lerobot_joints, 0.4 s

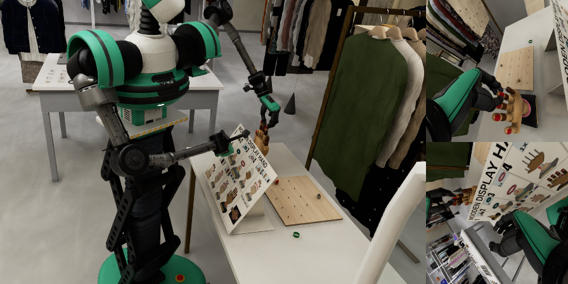R joints 33 2 -82 88 82 -50 89, 124 289 276, -78 63 4, 25 37 -89, 28, tips 15 25 124, 21 69 125, 4 68 125, -12 69 122, -28 71 109. L joints 53 130 -110 111 4 17 77, 145 569 258, 3 -2 -100, -100 -6 -2, 6, tips 15 -36 124, 24 -56 125, 7 -58 125, -10 -41 57, -21 -40 52. Torso joints 453. Base. Camera 909 -697 937, -57 67 -48, 72 69 10
{"right_j1.pos": 33.4, "right_j2.pos": 2.2, "right_j3.pos": -82.4, "right_j4.pos": 87.8, "right_j5.pos": 81.8, "right_j6.pos": -50.1, "right_j7.pos": 89.2, "right_grip.pos": 29, "right_thumb_x.pos": 15.0, "right_thumb_y.pos": 25.3, "right_thumb_z.pos": 124.3, "right_index_x.pos": 21.0, "right_index_y.pos": 68.5, "right_index_z.pos": 125.4, "right_middle_x.pos": 4.1, "right_middle_y.pos": 68.1, "right_middle_z.pos": 124.9, "right_ring_x.pos": -12.4, "right_ring_y.pos": 68.6, "right_ring_z.pos": 121.7, "right_little_x.pos": -27.6, "right_little_y.pos": 70.9, "right_little_z.pos": 109.2, "left_j1.pos": 53.5, "left_j2.pos": 129.5, "left_j3.pos": -110.4, "left_j4.pos": 110.7, "left_j5.pos": 4.1, "left_j6.pos": 16.6, "left_j7.pos": 76.7, "left_grip.pos": 6, "left_thumb_x.pos": 15.2, "left_thumb_y.pos": -35.6, "left_thumb_z.pos": 123.7, "left_index_x.pos": 24.0, "left_index_y.pos": -56.0, "left_index_z.pos": 125.4, "left_middle_x.pos": 6.7, "left_middle_y.pos": -57.6, "left_middle_z.pos": 125.4, "left_ring_x.pos": -9.7, "left_ring_y.pos": -41.1, "left_ring_z.pos": 57.5, "left_little_x.pos": -21.4, "left_little_y.pos": -40.5, "left_little_z.pos": 52.0, "t1.pos": 453.2, "forward.pos": 0.0, "left.pos": 0.0, "turn_left.pos": 0.0}

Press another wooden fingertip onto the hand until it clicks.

{"right_j1.pos": 33.5, "right_j2.pos": 2.2, "right_j3.pos": -82.4, "right_j4.pos": 87.9, "right_j5.pos": 81.8, "right_j6.pos": -50.2, "right_j7.pos": 89.2, "right_grip.pos": 29, "right_thumb_x.pos": 15.0, "right_thumb_y.pos": 25.1, "right_thumb_z.pos": 124.3, "right_index_x.pos": 20.9, "right_index_y.pos": 68.6, "right_index_z.pos": 125.4, "right_middle_x.pos": 4.1, "right_middle_y.pos": 68.3, "right_middle_z.pos": 125.3, "right_ring_x.pos": -12.5, "right_ring_y.pos": 68.6, "right_ring_z.pos": 121.8, "right_little_x.pos": -27.6, "right_little_y.pos": 71.3, "right_little_z.pos": 109.2, "left_j1.pos": 52.6, "left_j2.pos": 129.8, "left_j3.pos": -109.8, "left_j4.pos": 111.2, "left_j5.pos": 4.1, "left_j6.pos": 16.6, "left_j7.pos": 77.0, "left_grip.pos": 9, "left_thumb_x.pos": 14.9, "left_thumb_y.pos": -33.5, "left_thumb_z.pos": 123.7, "left_index_x.pos": 23.9, "left_index_y.pos": -57.2, "left_index_z.pos": 125.3, "left_middle_x.pos": 6.3, "left_middle_y.pos": -58.7, "left_middle_z.pos": 125.4, "left_ring_x.pos": -9.7, "left_ring_y.pos": -40.3, "left_ring_z.pos": 58.3, "left_little_x.pos": -20.9, "left_little_y.pos": -40.1, "left_little_z.pos": 52.2, "t1.pos": 453.1, "forward.pos": 0.1, "left.pos": 0.1, "turn_left.pos": 0.0}
